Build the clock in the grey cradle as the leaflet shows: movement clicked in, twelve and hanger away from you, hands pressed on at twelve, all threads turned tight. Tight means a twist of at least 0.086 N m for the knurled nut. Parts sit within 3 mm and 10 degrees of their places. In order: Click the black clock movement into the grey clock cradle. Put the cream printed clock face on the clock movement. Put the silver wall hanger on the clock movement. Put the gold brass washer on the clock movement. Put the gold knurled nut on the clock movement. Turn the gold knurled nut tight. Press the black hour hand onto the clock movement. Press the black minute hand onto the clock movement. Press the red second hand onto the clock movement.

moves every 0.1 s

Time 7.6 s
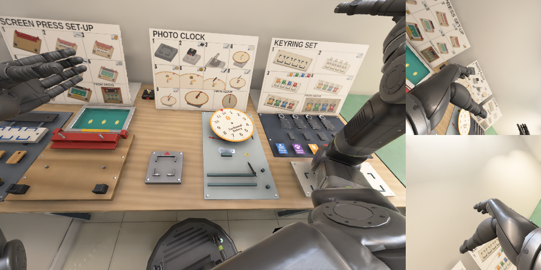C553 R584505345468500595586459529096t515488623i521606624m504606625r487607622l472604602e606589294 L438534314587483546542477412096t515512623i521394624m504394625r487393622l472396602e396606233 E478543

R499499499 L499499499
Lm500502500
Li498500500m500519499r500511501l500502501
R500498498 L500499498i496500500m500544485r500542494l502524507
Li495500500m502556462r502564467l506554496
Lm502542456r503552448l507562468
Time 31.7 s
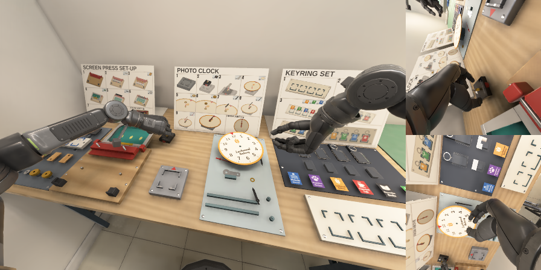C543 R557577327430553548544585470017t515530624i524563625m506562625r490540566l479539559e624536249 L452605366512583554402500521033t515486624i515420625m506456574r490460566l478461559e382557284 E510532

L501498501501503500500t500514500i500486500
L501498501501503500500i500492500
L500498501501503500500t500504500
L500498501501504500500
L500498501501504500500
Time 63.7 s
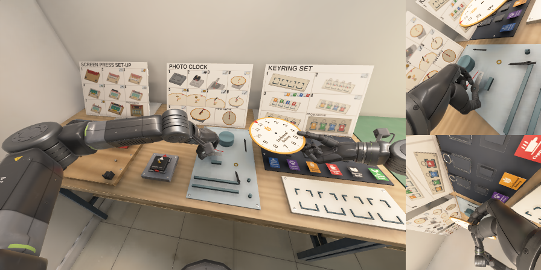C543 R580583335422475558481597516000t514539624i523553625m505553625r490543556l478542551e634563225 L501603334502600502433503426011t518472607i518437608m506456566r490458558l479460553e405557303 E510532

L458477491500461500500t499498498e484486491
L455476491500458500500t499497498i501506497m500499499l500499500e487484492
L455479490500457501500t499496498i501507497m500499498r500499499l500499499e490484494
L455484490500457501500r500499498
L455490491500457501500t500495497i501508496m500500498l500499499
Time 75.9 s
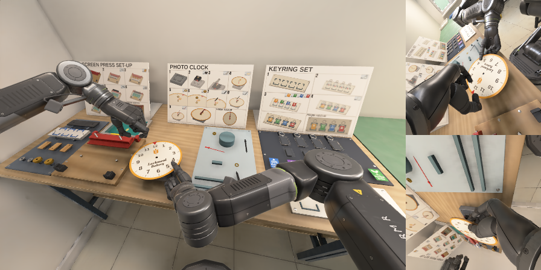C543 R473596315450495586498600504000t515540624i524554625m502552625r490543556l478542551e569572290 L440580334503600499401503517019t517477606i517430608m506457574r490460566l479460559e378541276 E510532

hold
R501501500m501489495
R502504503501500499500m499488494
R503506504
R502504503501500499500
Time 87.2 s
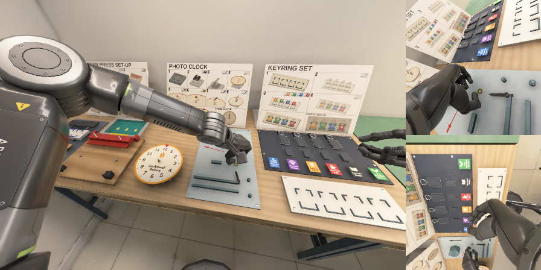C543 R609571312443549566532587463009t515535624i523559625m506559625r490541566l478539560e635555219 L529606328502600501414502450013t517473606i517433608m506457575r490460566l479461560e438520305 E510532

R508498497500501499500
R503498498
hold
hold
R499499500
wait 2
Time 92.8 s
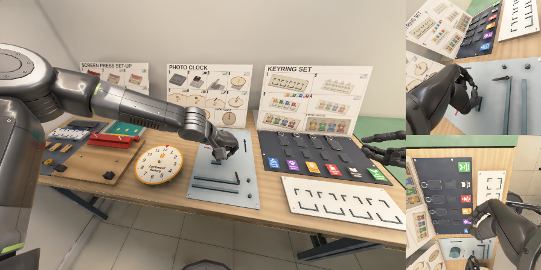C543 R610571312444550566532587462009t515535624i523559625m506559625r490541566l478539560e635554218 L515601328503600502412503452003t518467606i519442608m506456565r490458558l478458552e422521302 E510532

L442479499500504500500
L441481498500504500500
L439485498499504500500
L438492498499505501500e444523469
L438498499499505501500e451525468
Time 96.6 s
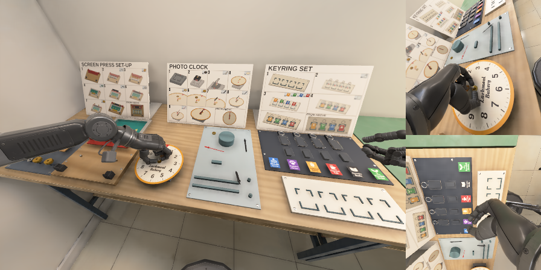C543 R611571312444550566533587462009t515535624i523559625m506559625r490541566l478539560e635554219 L456605327503600500406503465007t517470607i519441608m506456565r490458558l478458552e373544271 E510532

Lt500505500i499492500m500501505r500500503l501502503
Lt500503499m500500506r500500504l500501502
R499499499 Lt500500499m500500506r500500504l501502503
Lm500500505r500500503l501502503
L500495499
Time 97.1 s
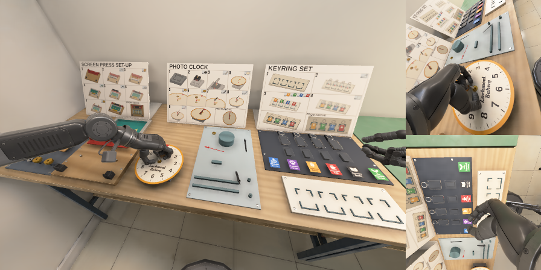C543 R610571312444550566533587462009t515535624i523559625m506559625r490541566l478539560e635554219 L456605328503600500406503465015t517474607i518433608m506456572r490458562l479461556e373544271 E510532

L500490499r500500502l500500502
L499484499
L500480500
L505479504501497500500r500501501l500499501
L513481511500492500500
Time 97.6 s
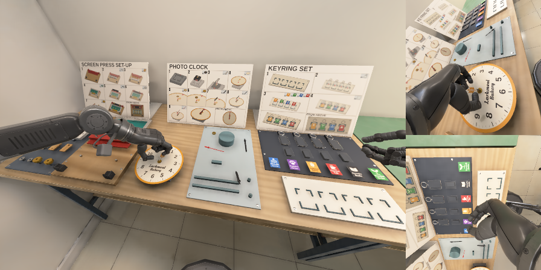C543 R610571312444550566533587462009t515535624i523559625m506559625r490541566l478539560e636554219 L456598328503600501407503464015t517474607i518433608m506456574r490459564l478461559e373543271 E510532

L525487521500485500500r500501501e519480523
L536494530500479500500r500501501e530472533
L543498537500475500500
L546499540501473500500
L547500541501472500500e552482542
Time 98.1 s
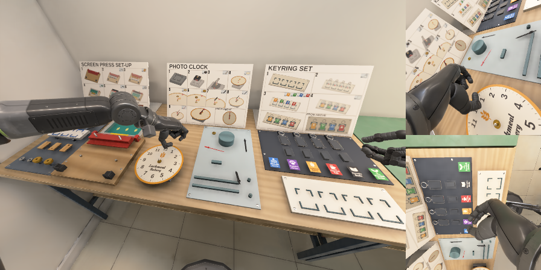C543 R610571312444550566533587462009t515535624i523559625m506559625r490541566l478539560e635554218 L473595343502600501424502435015t517474607i518433608m506456574r490460566l478461559e388530286 E510532

L548503540501472500500e557489541
L546506540501473500500
L546509540501473500500
L545509539501473500500
L542510536501475500500
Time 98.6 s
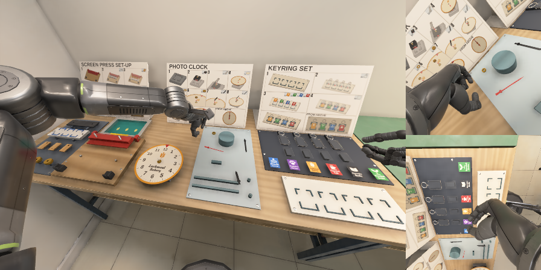C543 R610571312444550566533587462009t515535624i523559625m506559625r490541566l478539560e635554218 L496598362501600502460502408015t517474607i518433608m506456574r490460566l478461559e417528303 E510532

L535511530501480500500e559506517
L526512523501485500500e548509512
L517513516501490500500
L511515511501494500500
L506510507
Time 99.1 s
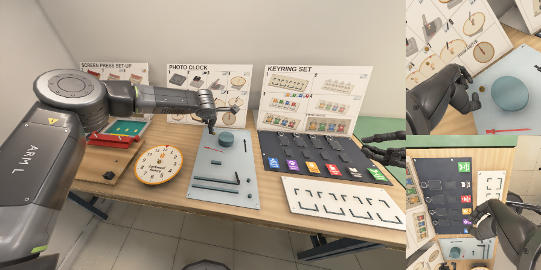C543 R610571312444550566532587462009t515535624i523559625m506559625r490541566l478539560e635554218 L508605373500600502482502402015t517474607i518433608m506456574r490460566l478461559e437533309 E510532

L502505503501499500500
L500500500
hold
L499499499
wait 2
L499506499
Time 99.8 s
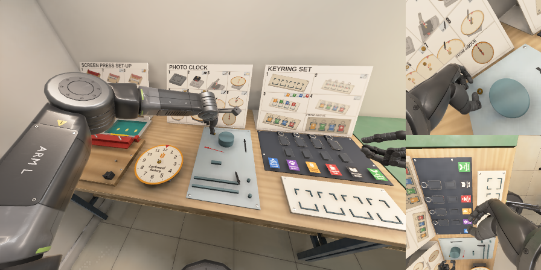C543 R610571312444550566532587462009t515535624i523559625m506559625r490541566l478539560e635554218 L509606374500600503483503401015t517474607i518433608m506456574r490460566l478461559e439534310 E510532

L498512498500500499500
L498516498
L498513499
L499510499
L499506499
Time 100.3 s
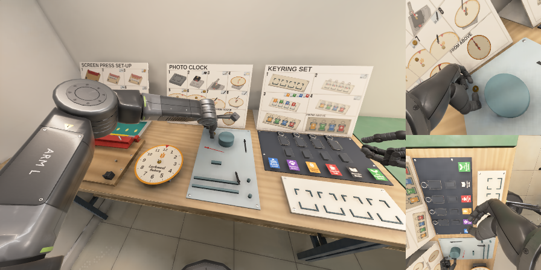C543 R610571312444550566532587462009t515535624i523559625m506559625r490541566l478539560e635554218 L509613374501600503483503401015t517474607i518433608m506456574r490460566l478461559e439537311 E510532

L499504499
L499502499
L499501499
hold
hold
Lt500495500i500505500
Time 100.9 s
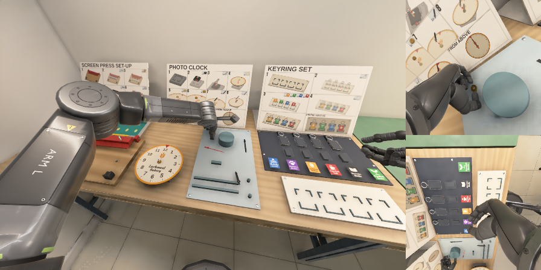C543 R610571312444550566532587462009t515535624i523559625m506559625r490541566l478539560e635554218 L509614374501600503483503401014t517474606i518433608m506456574r490460566l478461559e439538311 E510532

hold
Li500505500
Li500505500
Li500505500
Lt500498500i500505500
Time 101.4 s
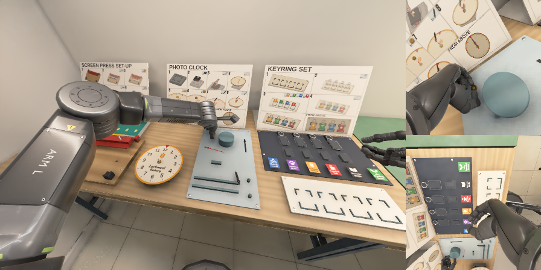C543 R610571312444550566532587462009t515535624i523559625m506559625r490541566l478539560e635554218 L509614374501600503483503401006t517469606i518441608m507456574r490460566l478461559e439538311 E510532

Lt500501500i500501500
L499500499t500499499i500502499m500500499r500500499
Lt501496498i501504498m500500497r500500497l501500497
Lt501495497i501505497
L499498499t501494498i501506497m500500497r500500497
L499496499i501507497m500500497r500500497l501499498
L499493500t500495498m500500497l501499498
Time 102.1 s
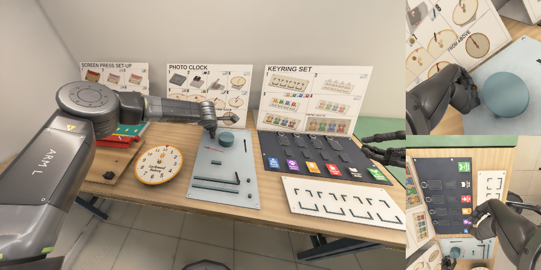C543 R610571312444550566532587462009t515535624i523559625m506559625r490541566l478539560e635554218 L509614374501600503483503401004t518468606i518440608m507456570r490460562l479460556e439538311 E510532

L499489500m500500497r500500497l500500498e501494499
L499487499m500500497r500500497l500500498e501491498
L499486499
L499487499m500500497r500499498l500499498
L499489499
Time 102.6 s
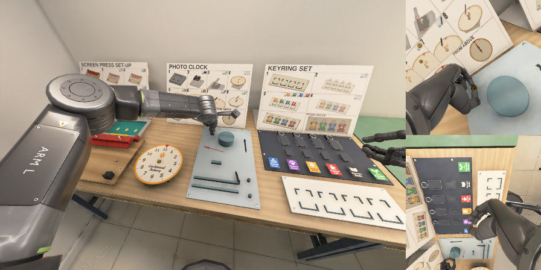C543 R610571312444550566532587462009t515535624i523559625m506559625r490541566l478539560e635554218 L509608374501600503483503401004t518468606i518441608m507456566r490460558l479460553e439534310 E510532

L499492499
L499494500m500499498r500499499l500499499
L499496500
hold
Lr499499499l500500499
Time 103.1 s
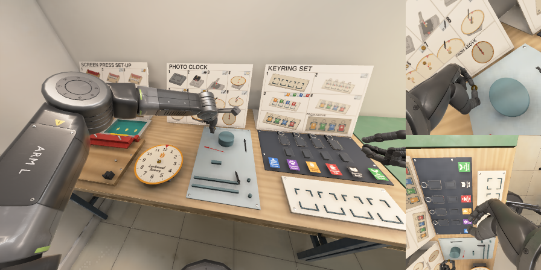C543 R610571312444550566532587462009t515535624i523559625m506559625r490541566l478539560e635554218 L509606374501600503483503401005t518468607i518441608m507455563r490458557l478458551e438534310 E510532

hold
hold
L490494491500493500500
L480489482500484500500
L470483473500476500500
L464481467500471500500e487475489
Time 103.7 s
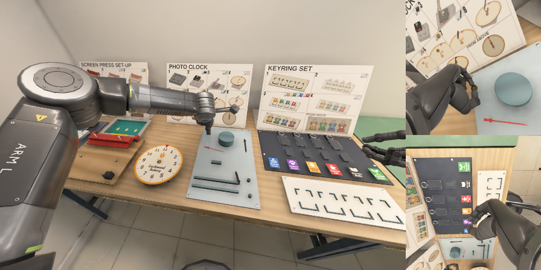C543 R610571312444550566532587462009t515535624i523559625m506559625r490541566l478539560e635554218 L501602367501600503506503400005t518468607i518441608m507455563r490458556l478458551e435529308 E510532

L459478463500467501500e487471487
L457478462500465501500e487474487
L455481460499464501500e488479488
L454485459499463501500e485484489
L453491458499462501500e486487490
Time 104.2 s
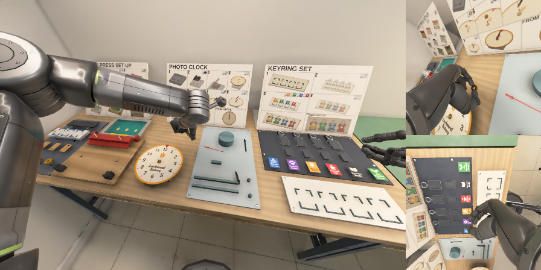C543 R610571312444550566532587462009t515535624i523559625m506559625r490541566l478539560e635554218 L480594348499600503560503420005t518468607i518441608m507455563r490458556l478458551e427518302 E510532

L454497459499463500500e486492492
L454501459499463501500e484495493
L456503461499465501500e483499494
L462505466499470501500e484501495
L469507473499477500500e486503496
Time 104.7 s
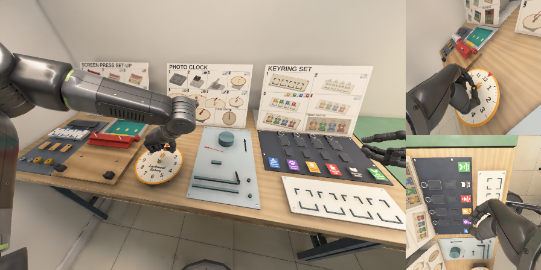C543 R610571312444550566532587462009t515535624i523559625m506559625r490541566l478539560e635554218 L461595331498600502593503463005t518468607i518441608m507455563r490458556l478458551e419515298 E510532

L478509480499485500500
L484511485499491500500
L490509491499495501500
L494505496
hold
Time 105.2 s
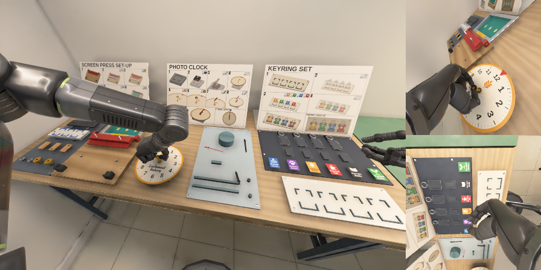C543 R610571312444550566532587462009t515535624i523559625m506559625r490541566l478539560e635554218 L455599326497600501597503475005t518468607i518441608m507455563r490458556l478458551e415517298 E510532

hold
L499499499
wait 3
L499500499
L499503499
L499505499
L499507499t499495497r500499499
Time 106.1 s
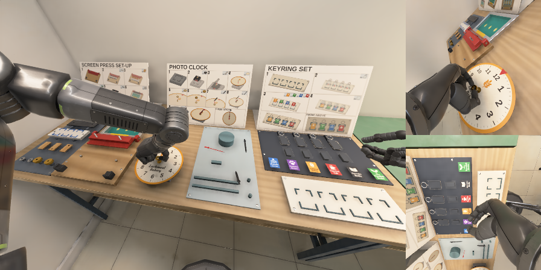C543 R610571312444550566532587462009t515535624i523559625m506559625r490541566l478539560e635554218 L455600326497600501597503475005t518468607i518441608m507455563r490458556l478458551e415518298 E510532

L500507499
L500507499
L499506500
L499504500
L499502499
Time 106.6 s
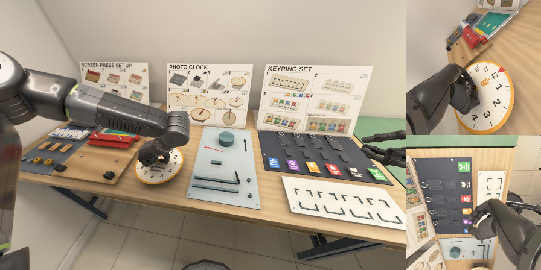C543 R610571312444550566532587462009t515535624i523559625m506559625r490541566l478539560e635554218 L455604326497600501597503475005t517467606i518440608m507455563r490457556l478458551e416520300 E510532

L499500499
hold
hold
L499500499500510499500t500493496i502510494
L498500499500522499500
L498500500500538499500i502511494e473504489
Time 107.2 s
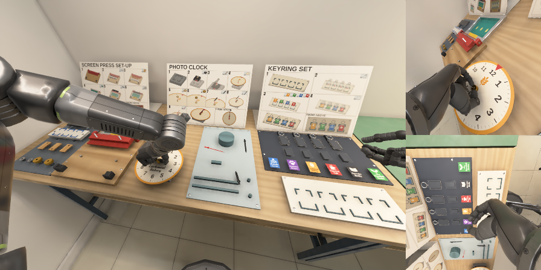C543 R610571312444550566532587462009t515535624i523559625m506559625r490541566l478539560e635554218 L455604326498600501591503458005t517467606i518440608m507455563r490457556l478458551e413520298 E510532

L498500500500551500500e458517485
L498501501500559500500e442531478
L499501501500560499500e436538469
L499501501500561499500e436543459
L499500501501561499500
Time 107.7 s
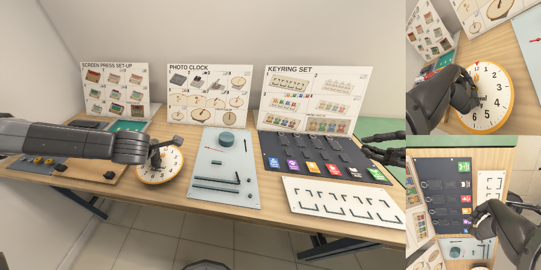C543 R611571312444550566532587462009t515535624i523559625m506559625r490541566l478539560e636554219 L455604327500600502516502401005t517467606i518440608m507455563r490457556l478458551e388532286 E510532

L500500500501557500500
L500500500501552500500
L500500500500548499500e479513469
L500500500500543499500
L500500500500540499500
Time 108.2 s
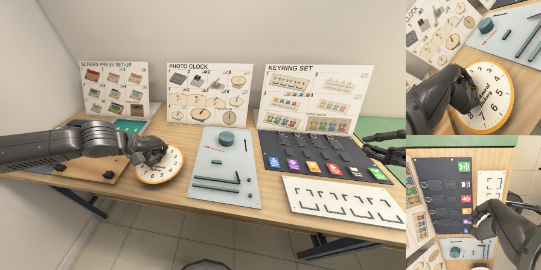C543 R610571312444550566532587462009t515535624i523559625m506559625r490541566l478539560e635554219 L455603327501600502439502421005t517467606i518440608m507455563r490457556l478458551e373541269 E510532

L500500500501538499500
Re500500499 L500500500501538499500e499512502
Re500500499 L501500500500539499500e502516508
L501500500500541499500e507518515
L501500499500546499500e511516521
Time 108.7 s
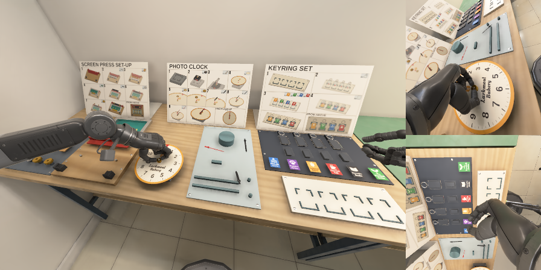C543 R610571312444550566533587462009t515535624i523559625m506559625r490541566l478539560e636555219 L456604327502600501404502474005t517467606i518440608m507455563r490457556l478458551e373547271 E510532

L501500499500551499500
L501500499500556499500
L501500498500558500500
L501500498500560500500
L501500498500561500500e542498541
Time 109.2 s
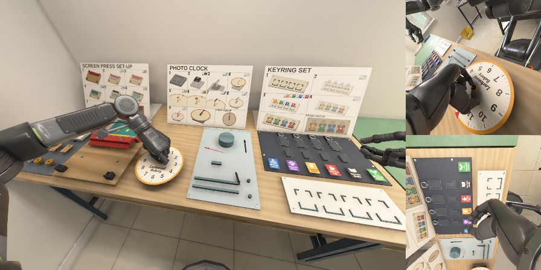C543 R611572313444550566533587462009t515535624i523559625m506559625r490541566l478539560e635554219 L457605327503600498422503563005t517467606i518440608m507455563r490457556l478458551e385552289 E510532

L501500497500561500500
L500500497500561501500e544492533
L500500497500561501500
L499500497500560501500e539484522
L499500498500554501500e535475516
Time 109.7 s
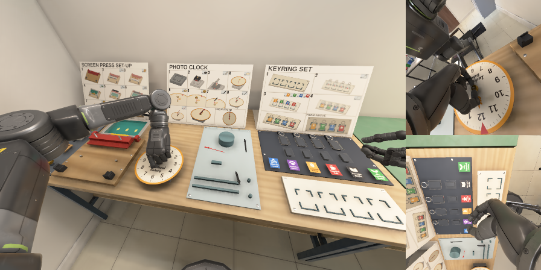C543 R610571312444550566533587462009t515535624i523559625m506559625r490541566l478539560e635554218 L457604326501600497511503599005t518467606i518440608m507455563r490457556l478458551e404548302 E510532

L499500498500543501500e528468509
L499499498501526501500
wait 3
Lt499496498i501506497
L499499499t500499500i500501500
L499499499500499501500t500501500i500499500
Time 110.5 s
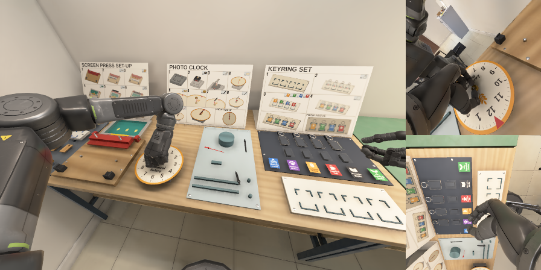C543 R610571312444550566532587462009t515535624i523559625m506559625r490541566l478539560e635554218 L456604326499600497541503591005t518467606i518440608m507455563r490457556l478458551e411540305 E510532

L499499499500497501500t500502500i500498500
L499499500501490500500t500503500i500497500e498498499
L499499500501480500500t500503500i500497500
L499499501501464500500t499504500i499495500m500501504r500501502l500501501
L499499501500450500500t499502500i499496499m500502507r500502506l501502505e475504488
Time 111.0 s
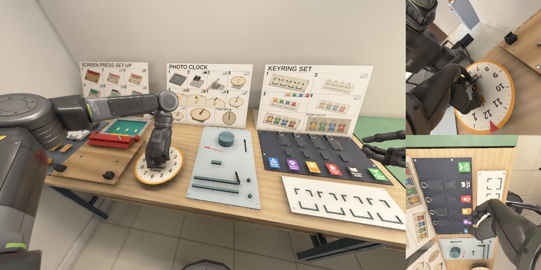C543 R610571312444550566532587462009t515535624i523559625m506559625r490541566l478539560e635554218 L457604326499600497516503599011t518472606i518436608m507455563r490457556l478459551e408540303 E510532

L498499501500442500500m500501509r500501505l501501504
L498499501500440500500r500501503l501501506e462500476
L498499501500439500500m500499504r500500502
L499498501500439499500m500500503r500500502l500501504
L498499501500439499500r500500502l500500502e456501460
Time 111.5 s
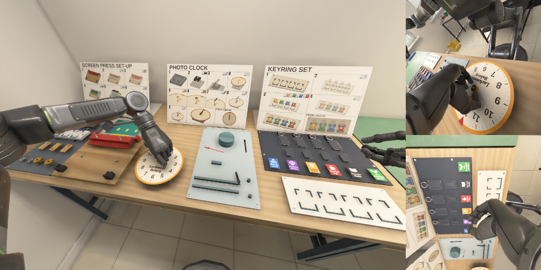C543 R610571312444550566532587462009t515535624i523559625m506559625r490541566l478539560e635554218 L457604327501600498427502568013t517473606i517434608m507456573r490459562l478461558e390542292 E510532

L498499501501439499500r500500502
L498499500501442500500r500500502l501500501
L498499499501445500500r500500502
L498498499501451500500e480498468
L498499499501456499500
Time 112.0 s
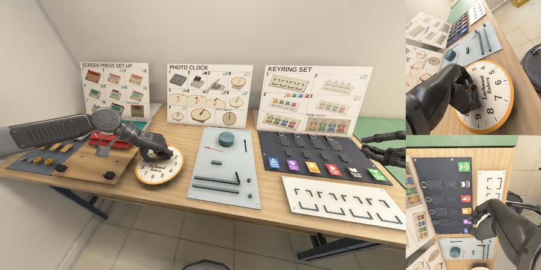C543 R611571312444550566533587462009t515535624i523559625m506559625r490541566l478539560e636554219 L456604328502600500402502481012t517473606i517433608m507457574r490459565l479461560e375542274 E510532

L499499498500460499500r500501501
L500499498500462499500e492506488
L500499498500463500500e494511494
Re500500500 L499499499500462500500e497514499
Re500499499 L498499499500460500500e502511506
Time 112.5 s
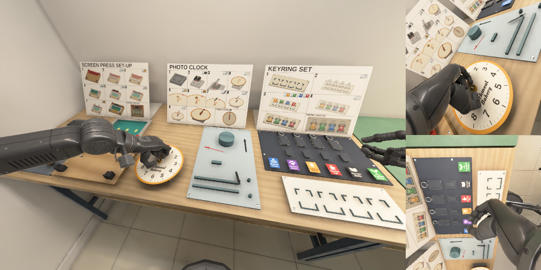C543 R610571312444550566533587462009t515535624i523559625m506559625r490541566l478539560e635554219 L456604327502600501433502426012t517473606i517433608m507457574r490460566l479461560e372545268 E510532

L498499499501455500500
L499499499501451501500
L500498499500446501500
L500499499500442501500
L500499498500440501500e550485553
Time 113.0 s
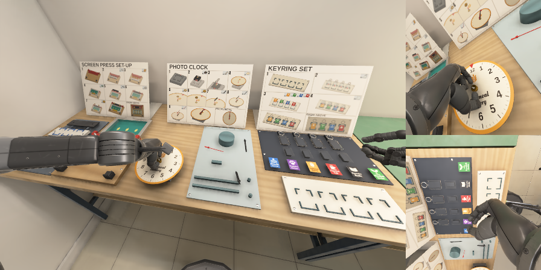C543 R610571312444550566533587462009t515535624i523559625m506559625r490541566l478539560e635554218 L455604327500600502510502401012t517473606i517433608m507457574r490460566l479461560e381543282 E510532

L499499498500439501500
L500499497500439501500e556480542
L500499497499440502500e558470533
L500498498500447502500e550467522
L500498498500456502500e537476514
